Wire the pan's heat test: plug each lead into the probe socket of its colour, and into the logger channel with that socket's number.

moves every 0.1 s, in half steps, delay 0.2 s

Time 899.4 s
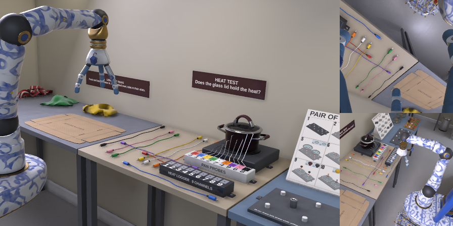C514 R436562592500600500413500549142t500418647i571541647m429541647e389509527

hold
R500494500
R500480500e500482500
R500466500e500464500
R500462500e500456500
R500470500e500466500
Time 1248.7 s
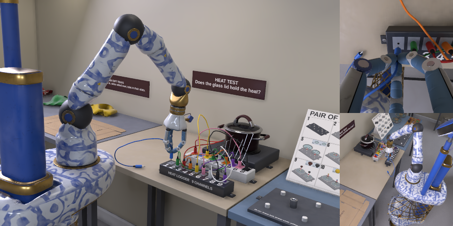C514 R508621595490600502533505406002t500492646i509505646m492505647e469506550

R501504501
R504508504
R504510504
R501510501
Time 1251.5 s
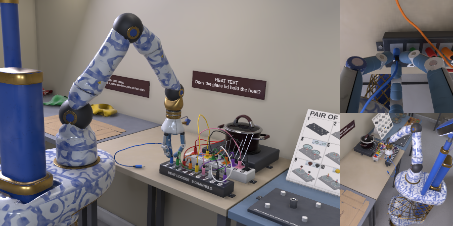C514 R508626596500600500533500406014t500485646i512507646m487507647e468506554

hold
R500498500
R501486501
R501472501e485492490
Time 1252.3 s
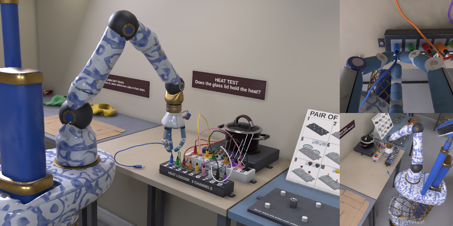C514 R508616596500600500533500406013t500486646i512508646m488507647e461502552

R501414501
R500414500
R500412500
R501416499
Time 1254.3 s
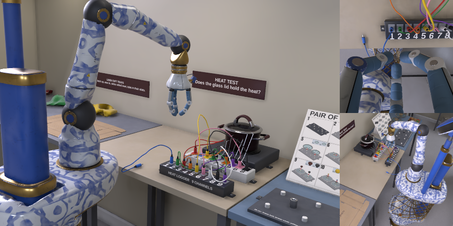C514 R512582592500600500534500406013t500486646i512508646m488507647e445495552

B493459500
B492455500
B491452500
B491450499
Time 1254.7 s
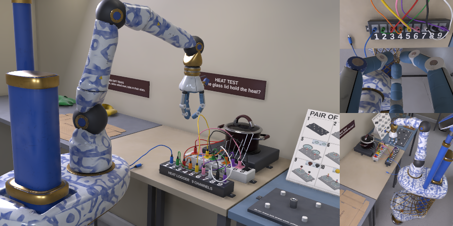C514 R527582580500600500534500406013t500486646i512508646m488507647e461495539

B491449499
R501500501 B491449500
B491449500
B492451500
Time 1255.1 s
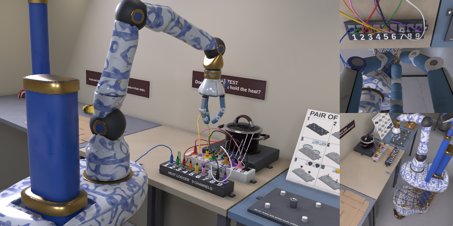C514 R544582566500600500533500406013t500486646i512508646m488507647e478496525

B492454500
B493459500
B493463500
B494468500
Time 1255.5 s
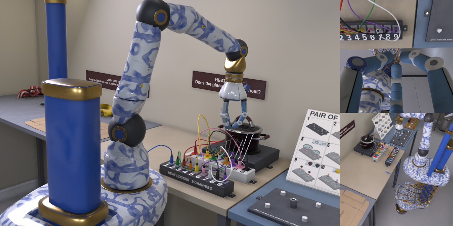C514 R560582553500600500533500406013t500486646i512508646m488507647e493496512

B495474500
B497480500
B498487500
B499494500
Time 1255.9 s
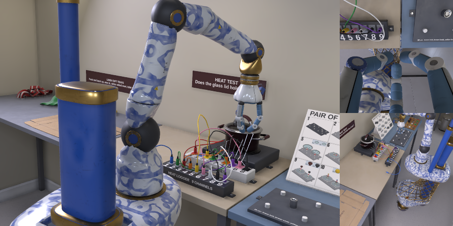C514 R568582546500600500533500406013t500486646i512508646m488507647e502496505

hold
hold
hold
hold
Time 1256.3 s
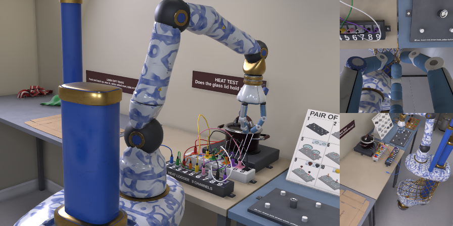C514 R569582545500600500533500406013t500486646i512508646m488507647e503496504

R494500503500494500500
R484500509500484500500
R468502519500464500500
R451508527500446500500
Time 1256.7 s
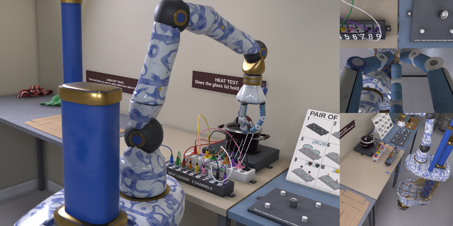C514 R568582546500600500538500408013t500486646i512508646m488507647e502495504

R440512535500432500500
R431516541500422503500
R430518542500418503500
R428520543501418501500
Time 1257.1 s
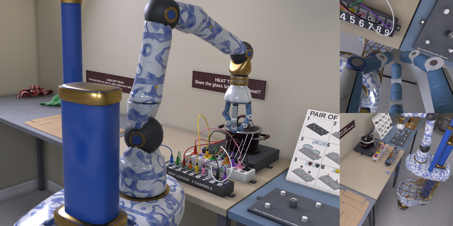C514 R558584552500600500571499430013t500486646i512507646m488507647e496494507

R427520542501420501500
R428518540501418501500
R428518540500418503500
R430518542500420503500
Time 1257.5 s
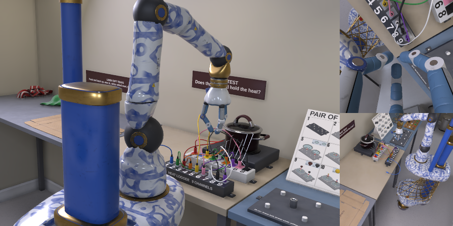C514 R540589562500600500600500491013t500486646i512507646m488507647e487494510

R430520542503418503500
R430520542503418503500
R428518540501420501500
R428518543501418501500
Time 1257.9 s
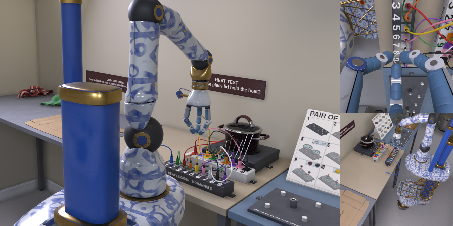C514 R525593570499600500587501549013t500486646i512507646m488507647e485494510

R428518543503418503500
R430520542503420503500
R430520542501420501500e563506514
R428520543501418501500
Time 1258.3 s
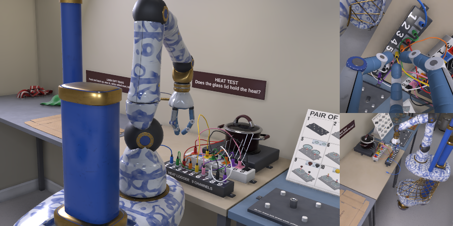C514 R511596578499600500551501586013t500486646i512507646m488507647e488494511

R431518543503418503500
R427518542503418503500
R427520542503420503500
R431526541501420501500
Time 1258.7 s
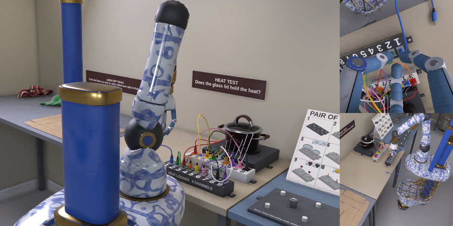C514 R494601588498600500485500599013t500486646i512507646m488507647e506498519

R438536537501420501500
R444546534503418503500
R451556530503418503500e539552576
R455564526504420502500e532556577
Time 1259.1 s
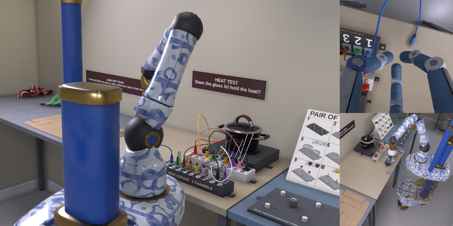C514 R480609596498600499432499573013t500486646i512507646m488507647e516506534

R458568523504422502500
R461568520504424502500
R471564516503432503500
R481556509503444503500
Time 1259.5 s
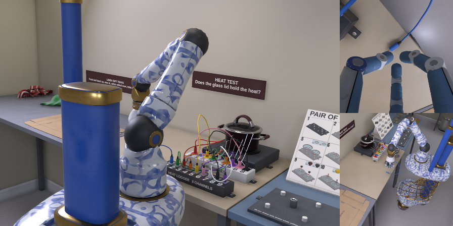C514 R471623601497600499403497523013t500486646i512507646m488507647e521518551

R490540504503464500500
R497526500503480500500
hold
R501502499500498500500
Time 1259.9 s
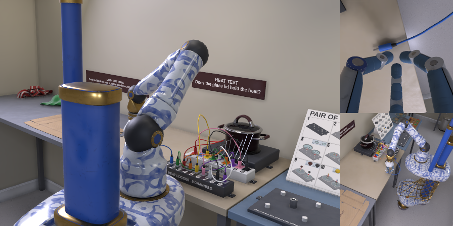C514 R469632603497600500400497494013t500486646i512507646m488507647e522525557

hold
R500500500
Rt500488500i504502500m496502500
Rt500479501
